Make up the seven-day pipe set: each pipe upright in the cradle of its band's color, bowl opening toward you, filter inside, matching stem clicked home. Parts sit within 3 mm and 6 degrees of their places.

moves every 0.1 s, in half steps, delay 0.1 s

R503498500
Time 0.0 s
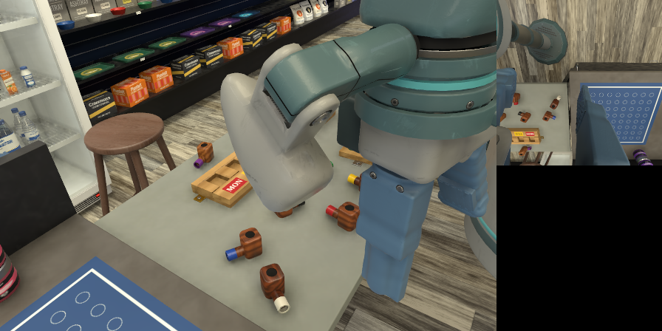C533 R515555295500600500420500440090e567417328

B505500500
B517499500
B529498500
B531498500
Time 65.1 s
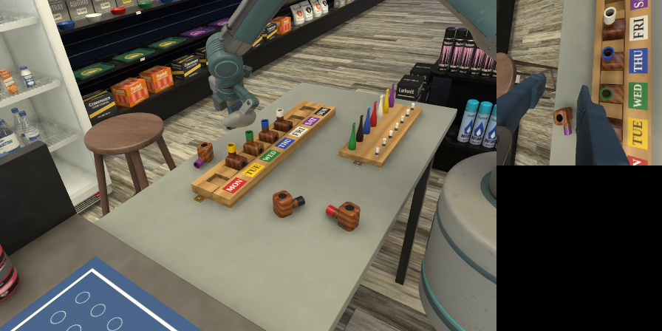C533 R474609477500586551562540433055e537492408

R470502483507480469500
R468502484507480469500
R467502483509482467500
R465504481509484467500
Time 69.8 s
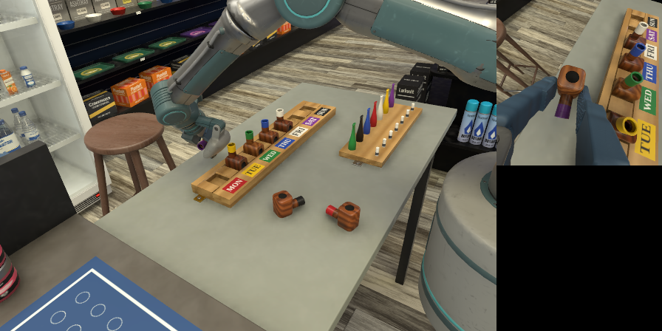C533 R461618472520575564588516454037e519516402

R553476531495518534500
R552478529494518533500
R550480528494520533500
R549480527493520534500
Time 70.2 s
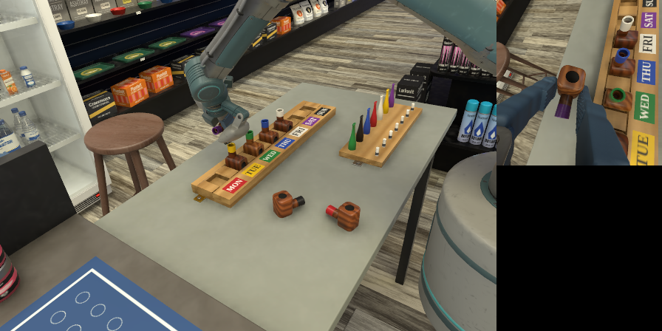C533 R471614479508580559574535443037e529501407

R546480527493520534500
R546480527494520533500
R546480527493522531500
R545480525493522531500
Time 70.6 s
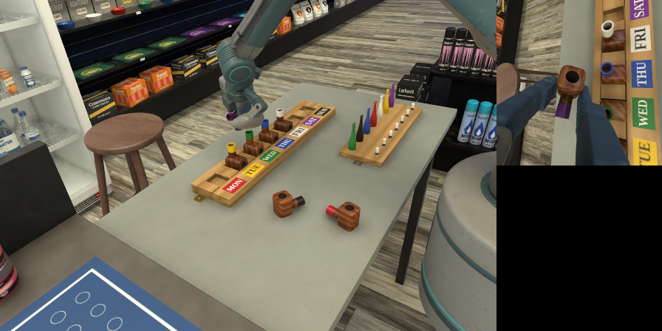C533 R481611485496583555554548431037e539491411

R545482525491522530500
R543482524491522530500
R542480526493522531500
R540482524491522533500
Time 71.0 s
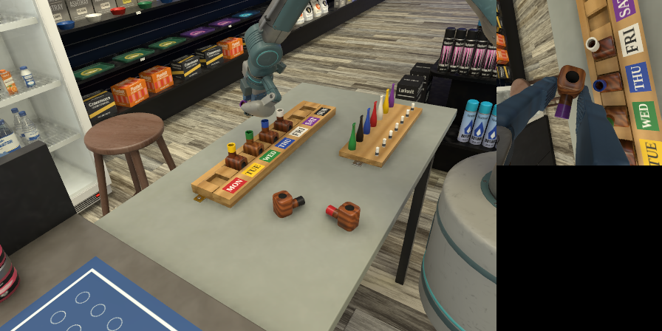C533 R490607490486585551530553420037e549485414

R542482523490522531500
R542482523491522530500
R540482524491520530500
R540484524488520530500
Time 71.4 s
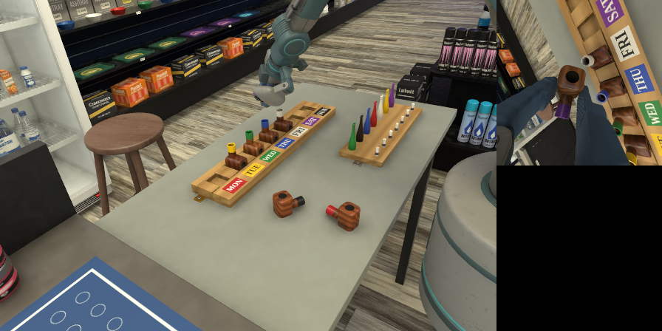C533 R498604495474584548504551414037e558480417

R542482523488522530500
R540482521488522530500
R540482521488522530500
R540484524488522530500
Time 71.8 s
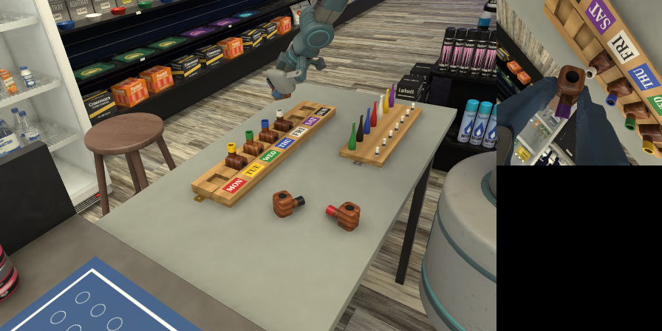C533 R506600501463581546480541411037e567477420

R539488523488522530500
R539494526487522529500
R539500526485522527500
R536514523484520529500
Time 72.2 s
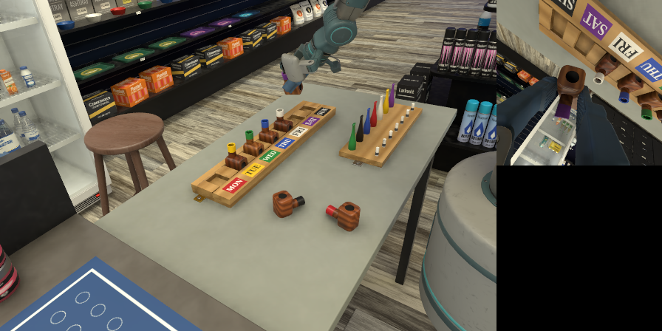C533 R515599507453576545458526413037e574476424

R528524520482518527500
R518534516481516526500
R509544511482514525500
R502552507488510516500
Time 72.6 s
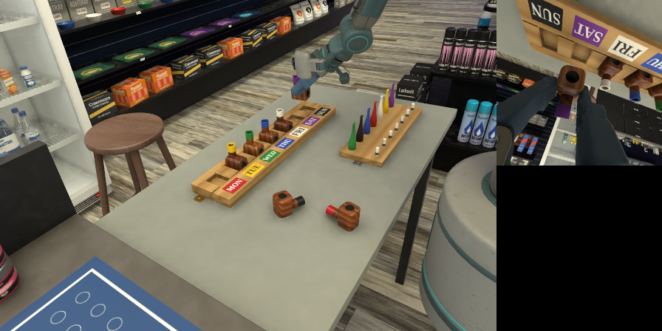C533 R520605511444572541444504417037e578481431

R499556504
R496546502
R496528499
R500510497
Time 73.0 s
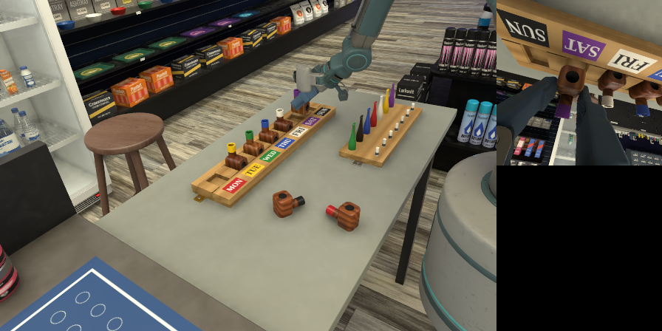C533 R519616512442571540441498419037e577489439

R500500497
hold
hold
hold
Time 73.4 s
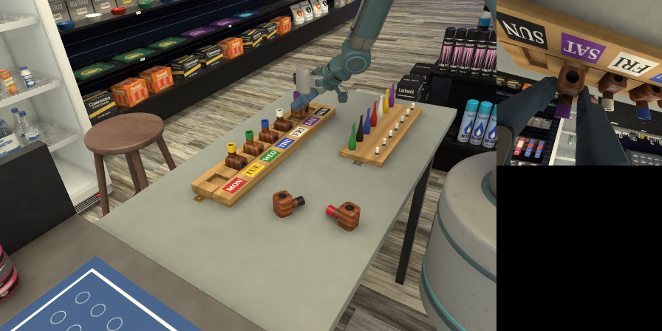C533 R519617512442571540441498419037e577491440

hold
R500498494
R497498494
hold
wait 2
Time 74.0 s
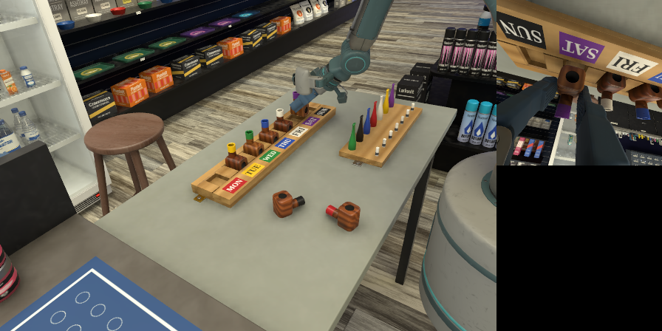C533 R519617512442571540441498419037e576491440

R492500503500498500500
R483504509
R485512508
R494516503
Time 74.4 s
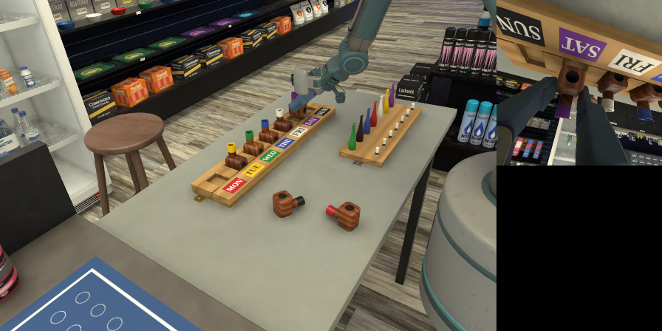C533 R517618513442571539442498419037e575492441

R501518499
R503518497
R500516497
R501516496500500500511
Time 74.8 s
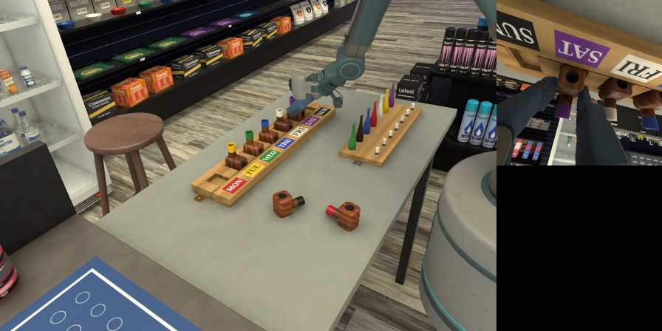C533 R516622514442571540442498419037e574495443

R500508494
R500502494
R500498494
hold
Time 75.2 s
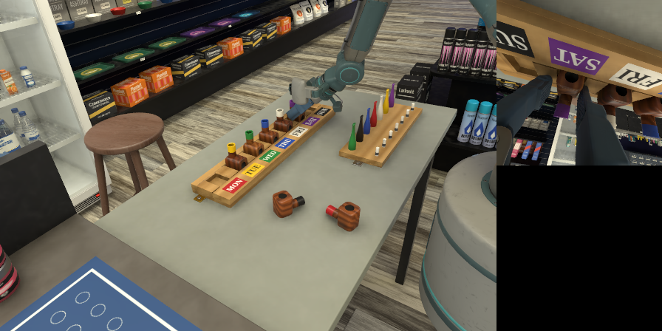C533 R516625513441571540442498419048e574497444

hold
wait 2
R504484493
R509468487500502500507
R516456477497510500500
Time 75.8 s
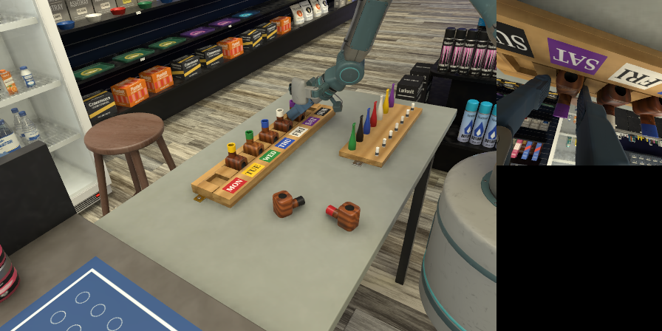C533 R516624513442571540442498419048e574496443

R517454467494520497500
R510462454490528496500
R501476443486532495500
R494490437481532494500
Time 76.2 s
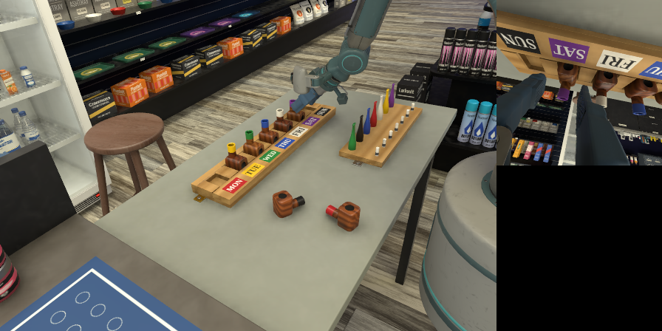C533 R519615507448573544432495427055e574486435

R491496434480532495500
R489498432479532496500
R489498432477530498500
R489498435476530499500
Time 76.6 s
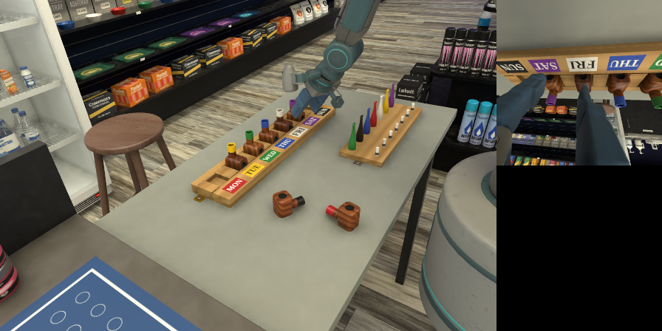C533 R518614493461581544416488447055e569480425

R492498438476528499500
R493498452482520499500
R495498468489512500500
R496500477492510500500
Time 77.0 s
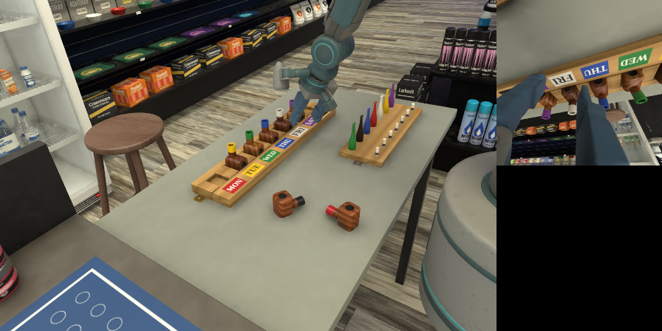C533 R516614481470588537407482467055e566476419

R498498479492510500500
R498498479493508499500
R496498475492508500500
R495498462486516503500
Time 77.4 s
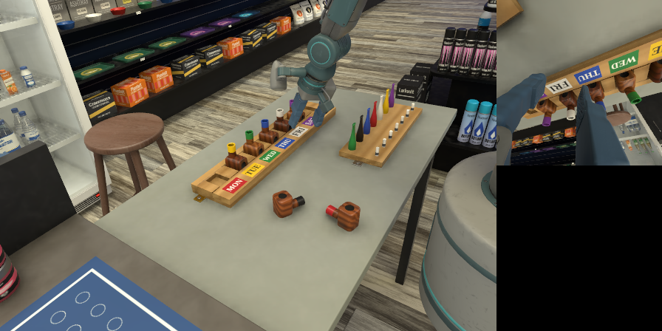C533 R515614477472590534405480475055e566475417

R491498448478522506500
R488498442472524507500
R487498441471526508500
R488496445471526508500
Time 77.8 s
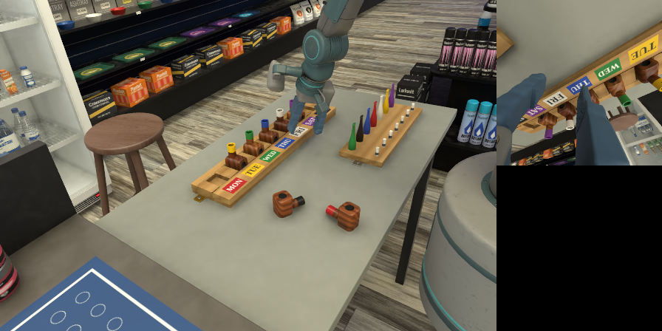C533 R514614468474593525403475492055e565474414

R490496447471526508500
R491496448472526509500
R491496448472524509500
R491496451472524509500
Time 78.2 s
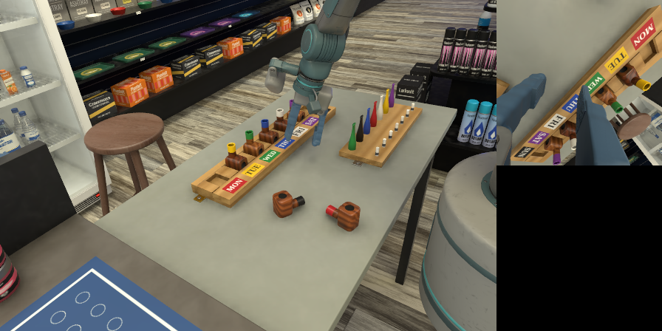C533 R511614457472595511406470517055e565473412

R491496454472524509500
R491496454471524511500
R491494454471522511500
R491494454471522511500
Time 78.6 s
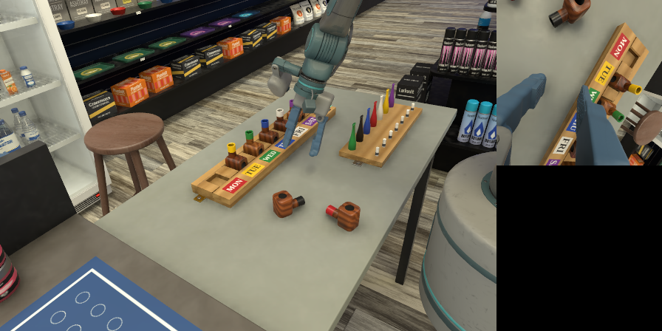C533 R509614447466594497413470540055e565473412

R491496454471524511500
R490496455471524511500
R490496455472522509500
R492496456472522509500
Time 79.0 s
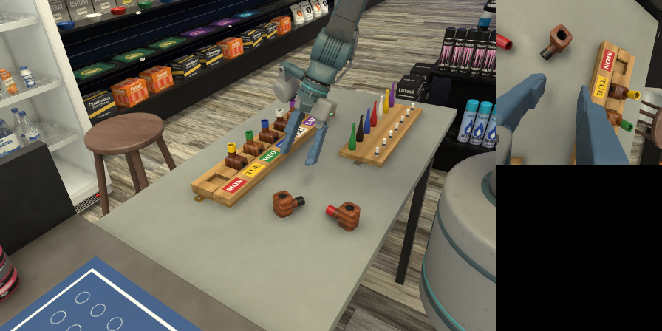C533 R506613437457589484424475560055e566473413

R492496456471524511500
R492496456472524512500
R492498456473524511500
R492502456473524508500
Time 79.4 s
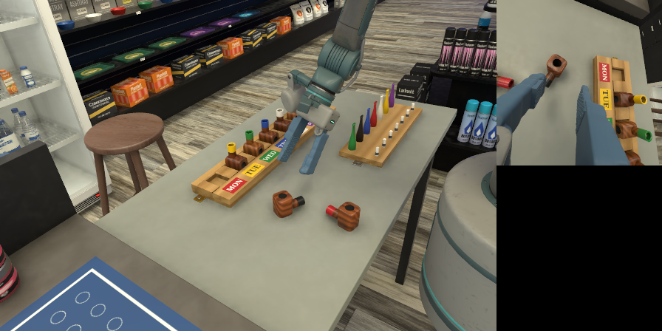C533 R504613428447581475438484577055e565474414

R492506459473524508500
R493510466478520506500
R495512473482514505500
R497514480490508502500
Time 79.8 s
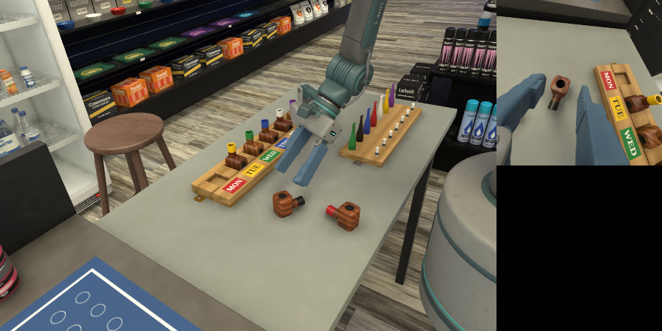C533 R502614419438573470453496588055e562477417

R500516489
R501512493
hold
hold
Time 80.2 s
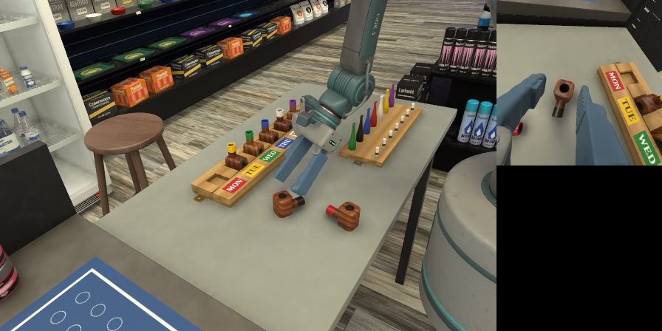C533 R501618417437571469457500590055e559480419

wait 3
R503498500
hold
R503498500
hold
hold
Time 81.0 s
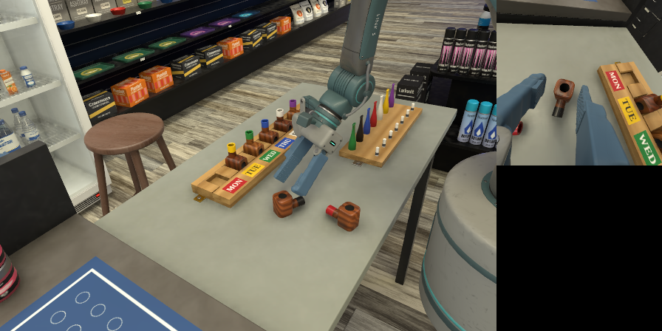C533 R501618417437571469456500590055e560480419

R503502494
R505510489499498501500
R504524490
R503536497
R501542499
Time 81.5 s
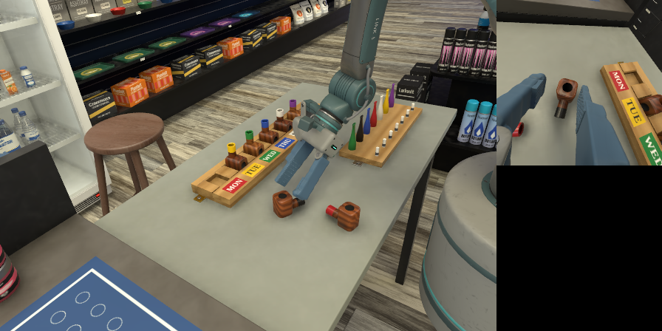C533 R502621415437570468456500590055e558483421

R503544500
R501534499
R501520499
R503508497
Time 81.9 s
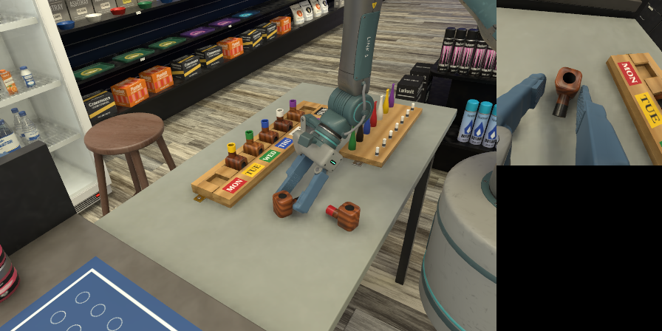C533 R502630416437570468455501590055e553491426

hold
hold
hold
R501498499500500500460
R501498499500500500460
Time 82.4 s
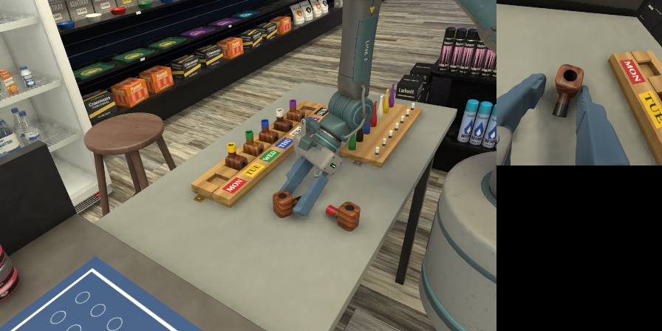C533 R502631415437570468456500590055e553492427

R501498499501500501460
R501498499501500501463
hold
hold
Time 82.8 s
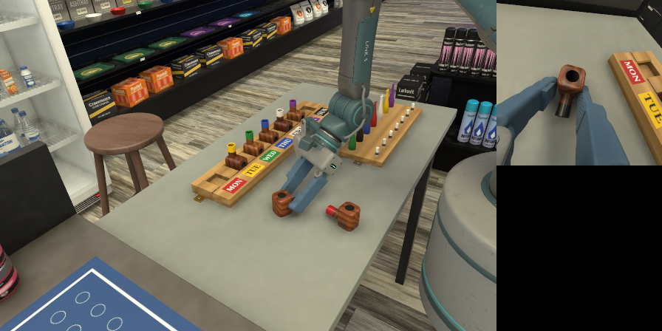C533 R502631415436570468456500590037e553492427

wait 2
R503482500
R501466501501498499500
R503452506507490498500
R507450512514482497500
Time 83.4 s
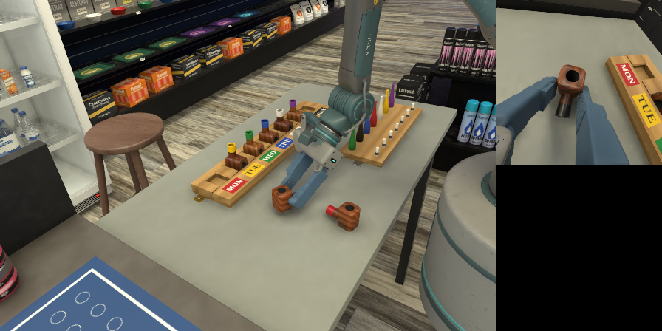C533 R502627416437571468454499589037e554489425

R512458528521476495500
R515472539525474494500
R516486548527474492500
R517492552528474491500
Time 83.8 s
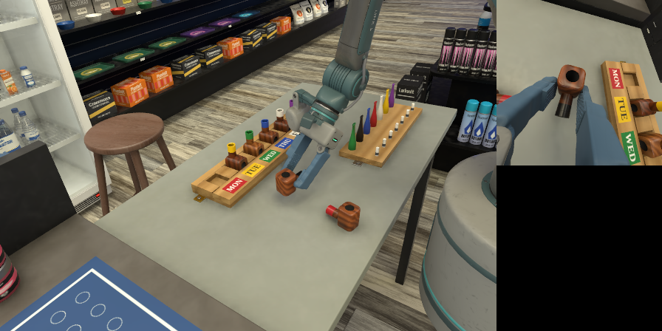C533 R504619422445578470439488578037e561480419

R519494550528476491500
R520494549527476489500
R517492549528476488500
R516492550529476489500
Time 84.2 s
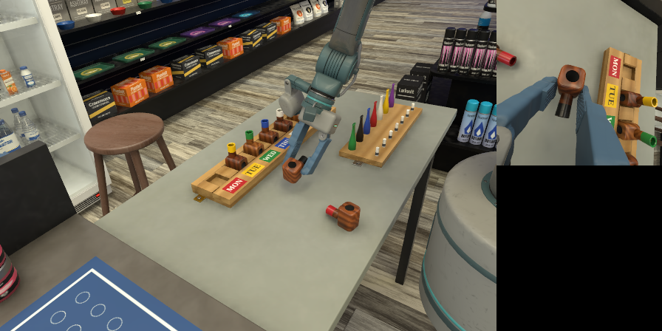C533 R508618434456587477425479562037e563477417

R517494549529478489500
R519494550529478489500
R517492552529476489500
R517492552529476489500
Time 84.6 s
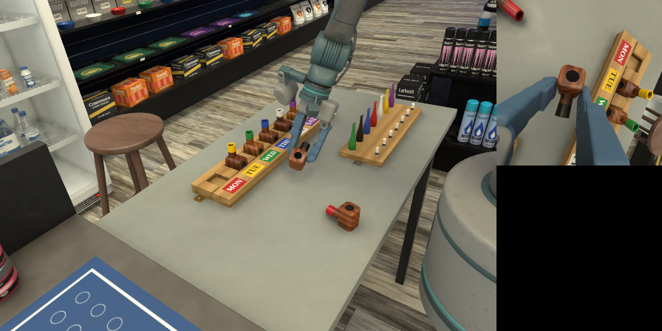C533 R512617445466594490414473543037e565475416

R519494553531478491500
R519494553531478491500
R519492553531478491500
R519490556531476491500
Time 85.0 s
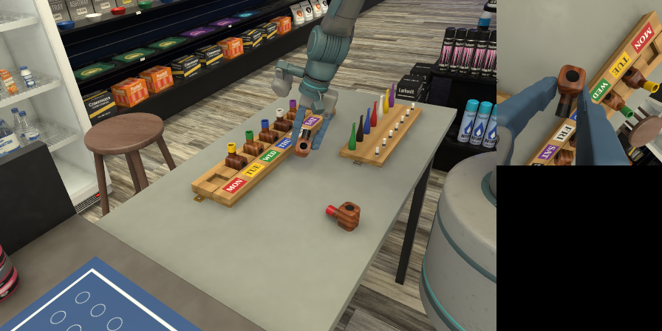C533 R515616457473596506406473521037e566474415

R519490559529476492500
R520492560529476492500
R520492563530476495500
R519490562530476495500
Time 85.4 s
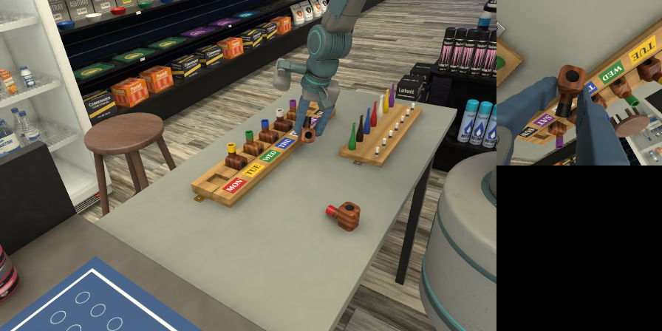C533 R519615470476595522403476498037e567474415

R519490553524480495500
R517492543520484497500
R516494542518486498500
R514492543517484499500
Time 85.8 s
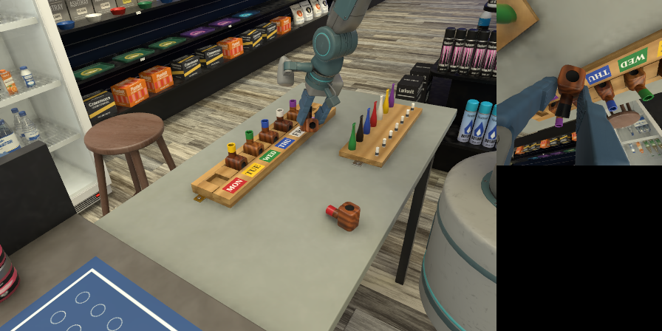C533 R522613481475591534404481480037e569474417

R516490548517482499500
R517490552517480502500
R518488560519476504500
R519486570521472504500
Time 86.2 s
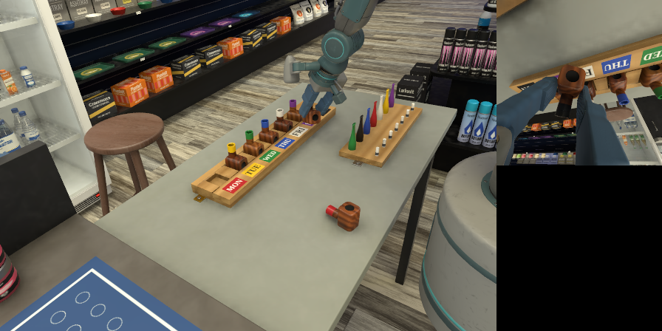C533 R524612492469586541408484464037e571476421

R519486576524470503500
R521484577524468503500
R519486576521468504500
R518488574520468505500
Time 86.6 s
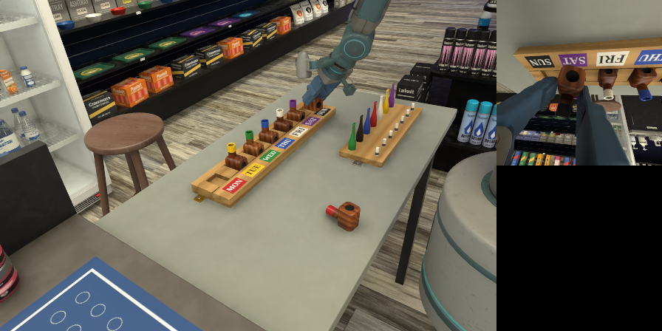C533 R528609508457578546419490442037e577479429

R515498572517466505500
R512508566514466502500
R506522552511472500500
R500530538508480500500
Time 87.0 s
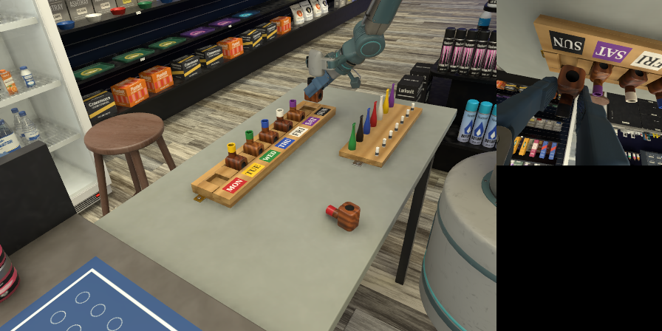C533 R531610523444572542436496423037e584487440

R496530521503490500500
R496522510
R496510502
R497502497503500500500
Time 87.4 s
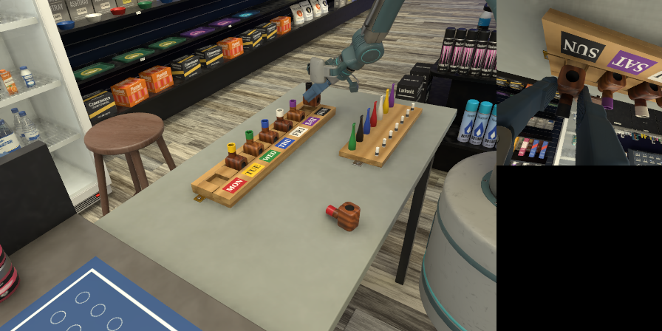C533 R531617528442571540442497419037e585495446

hold
hold
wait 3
R498496496
hold
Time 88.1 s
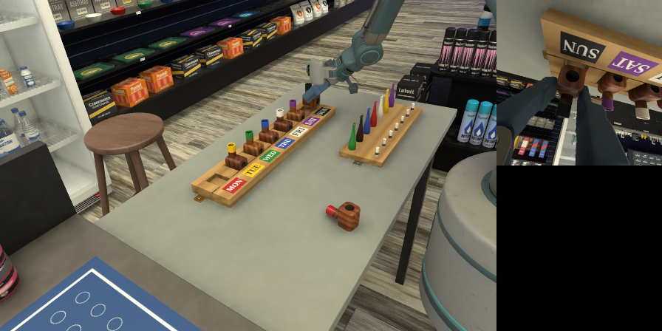C533 R530617528442570540442498419037e585496447

hold
hold
R489500503499500501500
R480504509497498500500
R485512508
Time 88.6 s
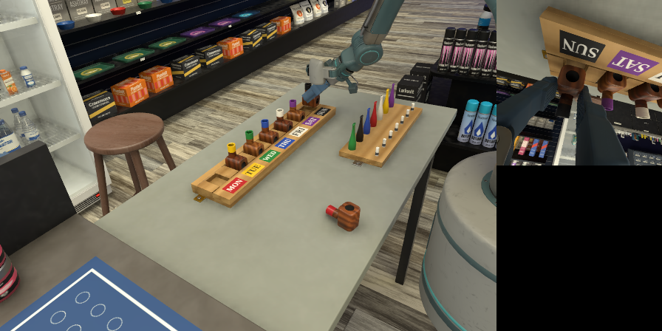C533 R530617528441570540442497419037e584496447

R496516502
R501518496
R501516496
R500516497
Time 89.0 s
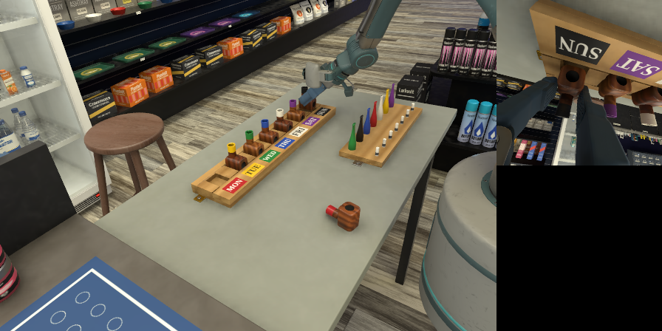C533 R528621529441571539442497418037e583500449

R500514497500500500511
R498508496
R497502494
hold
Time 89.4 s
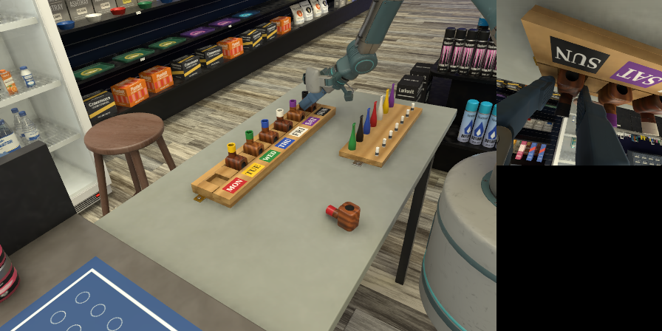C533 R528624529441571539442497418047e582502450

hold
hold
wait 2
R505482491
R511468483500502500507
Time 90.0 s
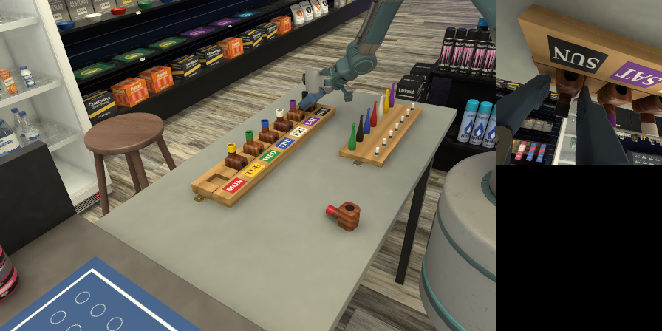C533 R527624529441571539442497418048e582502450

R519450463501508493500
R522446441500514486500
R513460413495516476500
R505484392491516469500
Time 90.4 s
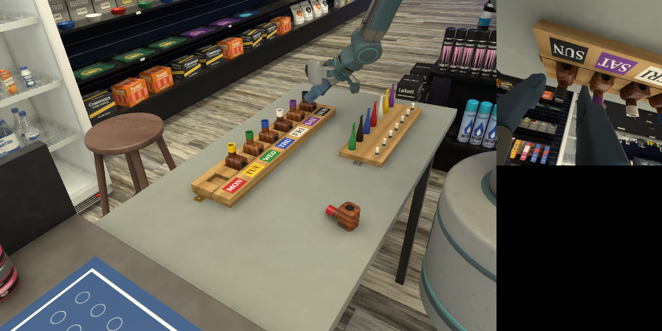C533 R531615520449575542437500423055e583491442

R499498381489514468500
R499500381488514466500
R499502378485510467500
R499502376485508467500
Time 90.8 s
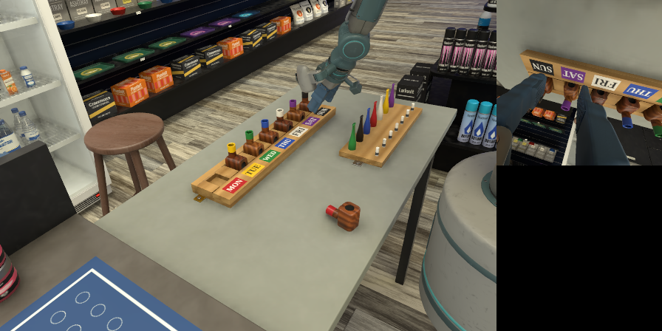C533 R531613497472587540430510430055e576478427

R502504375483506468500
R502504373481506468500
R502504373478506468500
R499502376476504470500
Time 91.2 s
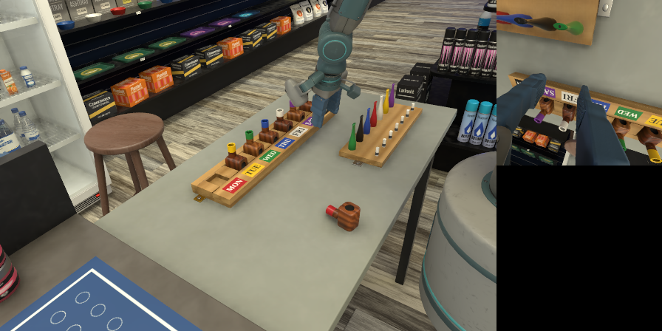C533 R531613472495595531429518432055e569472414

R500500377472504471500
R500498380471504473500
R499496381469506474500
R498496385467506474500
